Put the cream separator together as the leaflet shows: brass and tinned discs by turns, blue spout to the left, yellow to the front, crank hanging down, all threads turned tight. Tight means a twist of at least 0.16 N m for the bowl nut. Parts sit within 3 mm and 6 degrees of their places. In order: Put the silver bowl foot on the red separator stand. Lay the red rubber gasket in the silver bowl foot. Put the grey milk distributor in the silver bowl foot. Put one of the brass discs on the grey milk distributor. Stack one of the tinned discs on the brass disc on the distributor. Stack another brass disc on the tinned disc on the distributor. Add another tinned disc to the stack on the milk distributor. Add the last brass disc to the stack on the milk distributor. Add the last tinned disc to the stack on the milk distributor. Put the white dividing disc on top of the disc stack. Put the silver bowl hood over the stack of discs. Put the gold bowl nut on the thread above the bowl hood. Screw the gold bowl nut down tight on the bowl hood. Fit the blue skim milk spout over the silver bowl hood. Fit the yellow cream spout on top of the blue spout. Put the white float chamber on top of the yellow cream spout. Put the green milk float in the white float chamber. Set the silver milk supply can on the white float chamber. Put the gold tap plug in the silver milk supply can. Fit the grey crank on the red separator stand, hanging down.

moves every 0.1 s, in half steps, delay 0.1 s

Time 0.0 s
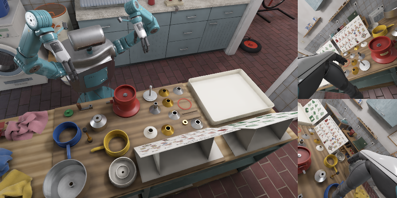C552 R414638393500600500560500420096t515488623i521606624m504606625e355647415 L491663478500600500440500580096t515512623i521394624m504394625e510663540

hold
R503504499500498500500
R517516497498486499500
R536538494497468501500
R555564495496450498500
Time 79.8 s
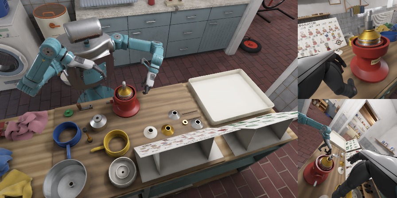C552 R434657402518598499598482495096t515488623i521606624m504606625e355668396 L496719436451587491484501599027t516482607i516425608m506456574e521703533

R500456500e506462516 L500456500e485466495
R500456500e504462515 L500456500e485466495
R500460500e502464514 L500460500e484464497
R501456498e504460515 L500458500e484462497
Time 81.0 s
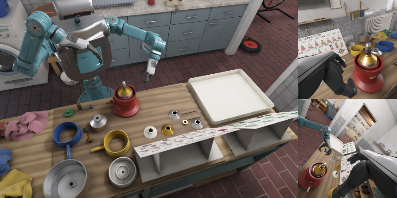C552 R435629402518598499598482495096t515488623i521606624m504606625e359643405 L496691436451587491484501599027t516482607i516425608m506456574e511681530

R503476497e507476510 L501478498e484478492
R503488497e508490506 L501488498e486494491
R502498496e508498502 L501498498
R501502498502500501500
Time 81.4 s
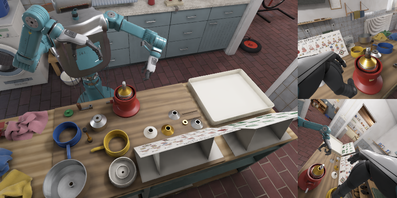C552 R435625401518598499598482495096t515488623i521606624m504606625e360638408 L496687436450586492484500599027t516482607i516425608m506456574e507677528

hold
hold
R499496502
hold
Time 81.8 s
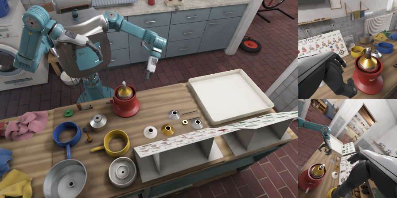C552 R435625401517598499598483495096t515488623i521606624m504606625e361639408 L496687436450587492484500599027t516482607i516425608m506456574e507678528

B507502498
B519506495
B532511491
B543515488
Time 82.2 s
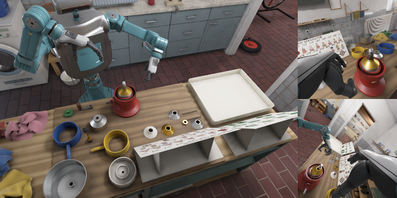C552 R438625398518598499598482494096t515488623i521606624m504606625e363638406 L499687432451587492485500599027t516482607i516425608m506456574e510677525

B551517485
B555518484
B557518484
B555518484
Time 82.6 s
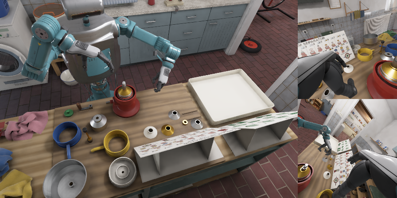C552 R450625383517598498598483490096t515488623i521606624m504606625e376639393 L512687415450587494489500599027t516482607i516425608m506456574e528677506

B550516485
B541514488
B531510491
B518506495
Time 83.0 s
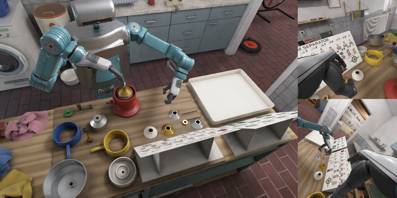C552 R464625365517599498597483485096t515488623i521606624m504606625e389639380 L527687393450586497494500600027t516482607i516425608m506456574e546677486

hold
hold
hold
hold
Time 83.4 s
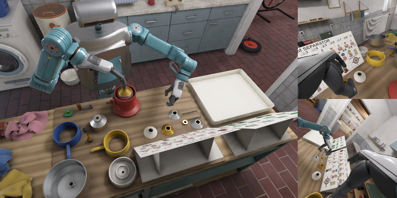C552 R465625363517598498597483485096t515488623i521606624m504606625e392638377 L529687391450586497494500600027t516482607i516425608m506456574e549677481

hold
hold
hold
R500500500 L518494508
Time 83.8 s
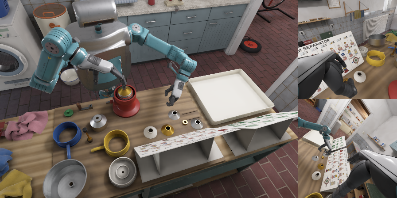C552 R465625363517598498597483485096t515488623i521606624m504606625e392639377 L529687391450586497494500600027t516482607i516425608m506456574e549677482

L538492518
L556516526500502500500
L563548531500506500500
L559578529500508500500
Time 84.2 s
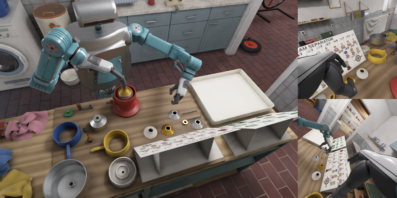C552 R465625363517598498597483485096t515488623i521606624m504606625e392639377 L537689395450586498495500600027t516482607i516425608m506456574e550677484

L547596526500508500500
L535606520500508500500
L526606516500510500500
L517602512501508498500
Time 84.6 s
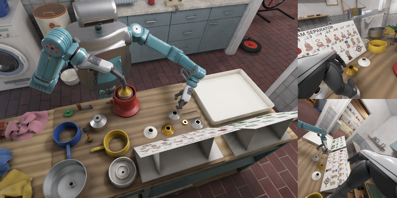C552 R465625363517598498597483485096t515488623i521606624m504606625e392639377 L546709400449586501501500600027t516482607i516425608m506456574e550684489

L511594509501506498500
L506574505
L504552502500502500500
L502526501
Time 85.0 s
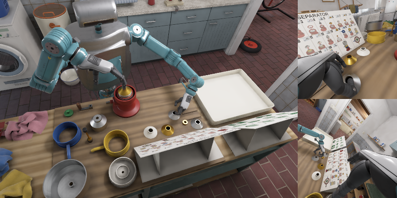C552 R465625363517598498597483485096t515488623i521606624m504606625e392639377 L549727402450586503505500600027t516482607i516425608m506456574e547691489

hold
hold
hold
L499490497500506500500
L497482497500514500500
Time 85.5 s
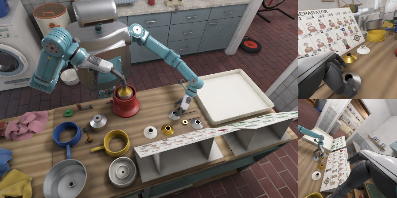C552 R465625363517598498597483485096t515488623i521606624m504606625e392639377 L549729402450586503506500600027t516482607i516425608m506456574e547692489

L499484497500520500500
L500492500500522500500
L500508500500518500500
L500520500500510500500
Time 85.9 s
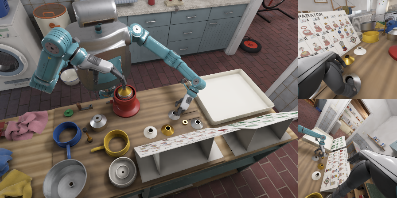C552 R465625363517598498597483485096t515488623i521606624m504606625e392639377 L548726402451586509518500598027t516482607i516425608m506456574e546690483

L500516500500504500500
hold
hold
hold
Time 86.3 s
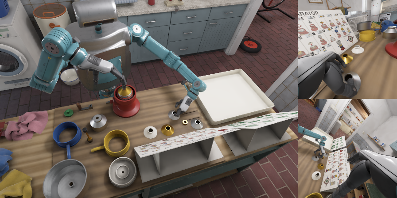C552 R465625363517598498597483485096t515488623i521606624m504606625e392639377 L549729402451586511523500597027t516482607i516425608m506456574e545690481

L501516498
L501532498
L500536500
L500528500
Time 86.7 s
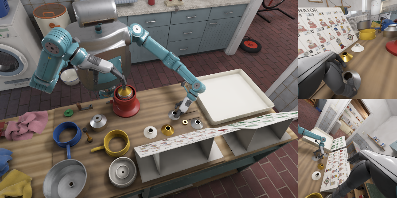C552 R465625363517598498597483485096t515488623i521606624m504606625e392639377 L549733402451586512523500597027t516482607i516425608m506456574e544690480

L500516500
hold
hold
Lt501497500i501503500
Lt501495500i501505500
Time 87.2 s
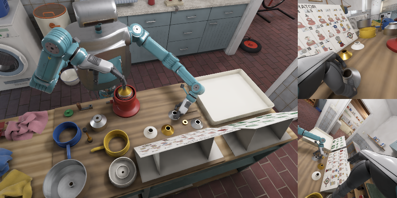C552 R465625363517598498597483485096t515488623i521606624m504606625e392639377 L549736402451586511523500597027t516482607i516425608m506456574e543692479

Li501506500
Li500506500
Li500506500
Lt500499500i501506500
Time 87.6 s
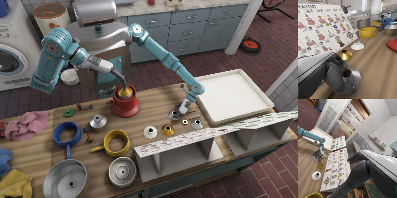C552 R465625363517598498597483485096t515488623i521606624m504606625e392639377 L549736402451586511523500597019t517477607i517431608m506456574e543692479

Lt499502499i500502498
Lt500498499i501502498m500500498
Lt500497499i500503498m500500497
Lt501494499i501506499m500500497
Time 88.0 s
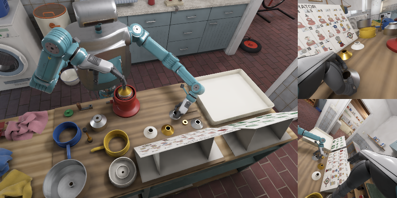C552 R465625363517598498597483485096t515488623i521606624m504606625e392639377 L549736402451586511523500597018t516478606i517434607m506456574e543692479

Li501506498m500500497
Lt500495498i501507498m500500497
Lt500495499i501505499m500500497
Lt500496499m500500497
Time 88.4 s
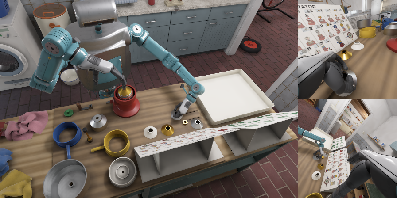C552 R465625363517598498597483485096t515488623i521606624m504606625e392639377 L549736402451586511523500597011t517474606i518439606m506456570e543692479

Lt500497501i500502502m500500506
Lt501497501i500502502
Lt500496501i500503501
Lt500496500i500504500
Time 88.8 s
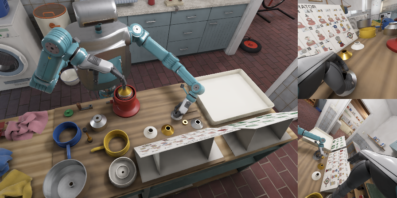C552 R465625363517598498597483485096t515488623i521606624m504606625e392639377 L549736402451586511523500597004t518469606i519442607m506457573e543692480

Lt500496500i500505500
Lt500496500i500504500
hold
L500494500t500497500i500502500
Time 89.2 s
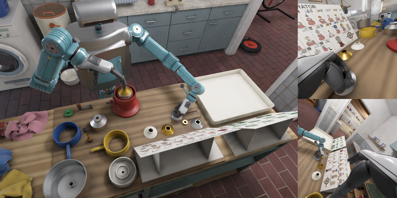C552 R465625363517598498597483485096t515488623i521606624m504606625e392639377 L549736402451586511523500597000t518464606i519447608m506456574e543692479

Lt500497500
L500496500t500496500
Lt500496500
L500496500t500499499i500502499
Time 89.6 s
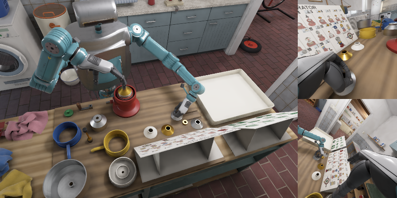C552 R465625363517598498597483485096t515488623i521606624m504606625e392639377 L549735402451586511523500597000t518460607i519448608m506456574e543691480

L500482500t500498498i500503498m500500498
L502466501500498500500t500499498
L504456500500492500500t500504501i500495500
L509458500500486500500t498514501i498483500m500500501
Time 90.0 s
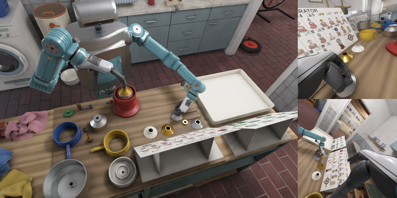C552 R465625363517598498597483485096t515488623i521606624m504606625e392639377 L549730402451586511522500598000t517461606i519449608m506456573e544691481

L518478495500482500500t499519501i498481500m500500502
L523498493500482500500t499516500i497482499
L518514495500484500500t500510500
L509518500500488500500t500504499i499495500
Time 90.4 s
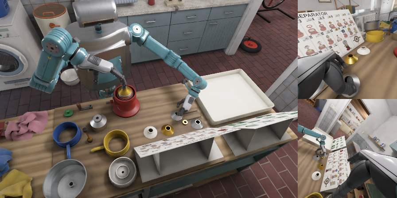C552 R465625363517598498597483485096t515488623i521606624m504606625e392639377 L552727401450587505510500600022t516479607i517428607m506456574e546690484

L502512501
L500504500
hold
hold
L500518500
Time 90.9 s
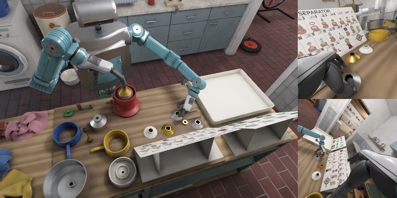C552 R465625363517598498597483485096t515488623i521606624m504606625e392639377 L553729401450587503506500600026t516481606i516425608m506456574e546691485

L500532500
L500536500
L500528500
L500516500
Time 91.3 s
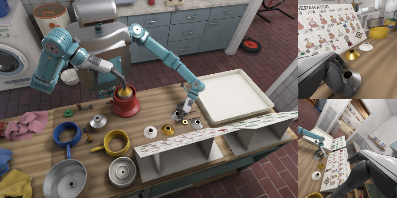C552 R465625363517598498597483485096t515488623i521606624m504606625e392639377 L553735401450586503506500600026t516481606i516425608m506456574e545693484

L500506500
hold
Lt500498500i500503500
Lt501496500i501505500
Li501505500
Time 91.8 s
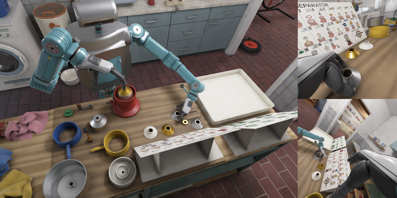C552 R465625363517598498597483485096t515488623i521606624m504606625e392639377 L553736401450587503506500600026t516481606i516425608m506456574e544693484

Li501505500
Lt500498500i500505500
Li500505500
Lt499501500i500501500
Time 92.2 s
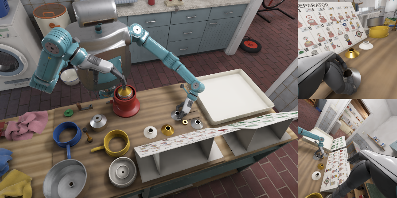C552 R465625363517598498597483485096t515488623i521606624m504606625e392639377 L553736401450587503506500600019t517478606i517431608m506456574e544693484

Lt500498499i501502498m500500499
Lt500495498i501504497m500500497
Li501505498
Lt500494499i501507498m500500497
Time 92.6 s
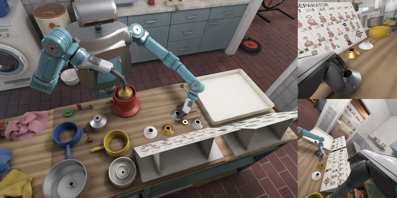C552 R465625363517598498597483485096t515488623i521606624m504606625e392639377 L553736401450587503506500600019t517478606i517432608m506456574e544693484

Lm500500497
Lt500495498m500500497
Lm500500497
hold
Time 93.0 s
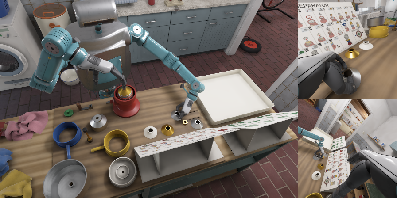C552 R465625363517598498597483485096t515488623i521606624m504606625e392639377 L553736401450587503506500600018t517477607i517431608m506456569e544693484

Lm500500497
L497488501
L493468501500502500500m500500497
L479446502500506500500
L459428503500510500500
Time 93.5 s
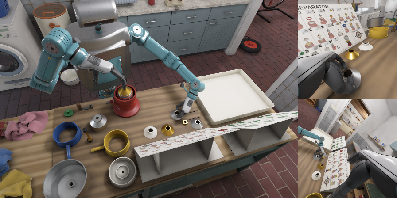C552 R465625363517598498597483485096t515488623i521606624m504606625e392639377 L552733401450587503506500600018t517477607i517431608m506456565e545693485

L443420509500514500500m500499498
L435416512500516500500e515480516
L431416512499518502500e514478509
L427416515501518503500
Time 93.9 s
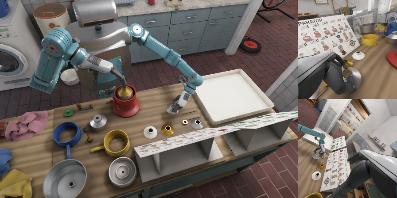C552 R465625363517598498597483485096t515488623i521606624m504606625e392639377 L542717403451587507515500599018t517477607i517431608m506455563e548690488

L424418516502516501500
L424418516500516500500
L423422515499518502500
L422424517499518502500
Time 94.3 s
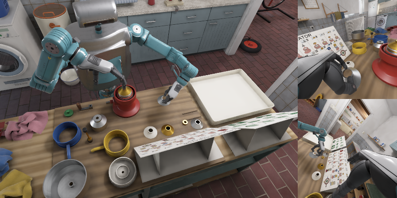C552 R465625363517598498597483485096t515488623i521606624m504606625e392639377 L526700406453587513527500596019t517477607i517431608m506455562e549686488

L419426518501516503500
L416428519501516503500
L412432519500518500500
L409436520500518500500
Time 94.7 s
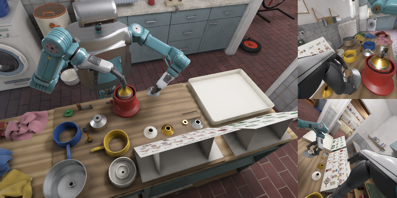C552 R465625363517598498597483485096t515488623i521606624m504606625e392639377 L509684410454587519538500592019t517477607i517431608m506455562e549681483

L407442521502518501500
L403450519501516503500
L399464519499514502500
L397480519500512500500
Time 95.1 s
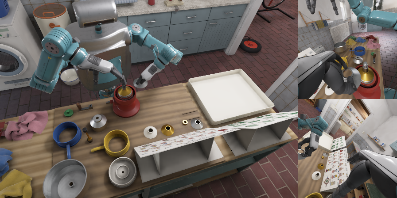C552 R465625363517598498597483485096t515488623i521606624m504606625e392639377 L490672414457587525550500587019t517477607i517431608m506455562e546676473

L409498515e479494468
L430520509
L455540506
L481562502
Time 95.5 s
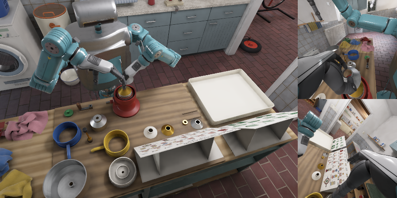C552 R465625363517598498597483485096t515488623i521606624m504606625e392638377 L471671418459587527554499584019t517477607i517431608m506455562e541675467

L497566501
L503556499499500502500
L500536500
hold
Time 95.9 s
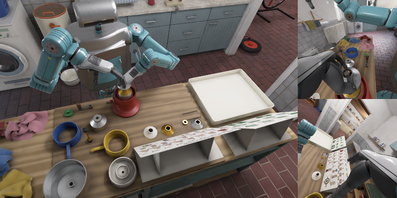C552 R465625363517598498597483485096t515488623i521606624m504606625e392639377 L469683418458587527554500584019t517477607i517431608m506455562e541684470

L500504500
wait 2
L501500498
L502502496499500497500
L501506498
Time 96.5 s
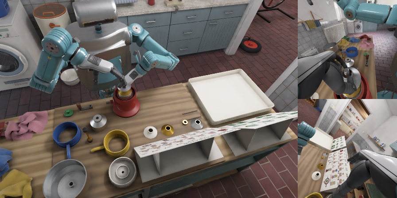C552 R465625363517598498597483485096t515488623i521606624m504606625e392639377 L468686418458587527554500584019t517477607i517431608m506455562e541685471

L500508500
L500510500
L501510498
hold
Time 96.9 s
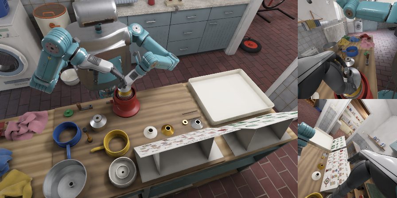C552 R465625363517598498597483485096t515488623i521606624m504606625e392639377 L469687418459587527554500584019t517477607i517431608m506455562e541685471

L500502500
hold
hold
L500512500
